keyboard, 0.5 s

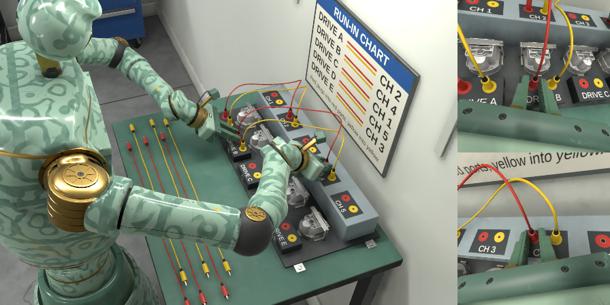R 258 953 900, 66 60 45, 57 0 -82, 18. L 22 997 1058, 80 60 8, 11 0 -99, 18. Base. Camera 1052, 0 71 70, 100 0 0

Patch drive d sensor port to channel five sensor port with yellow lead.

R> a24 r31 s17 k2 q1 j1 L> a29 r26 s3 i1 e1 j2
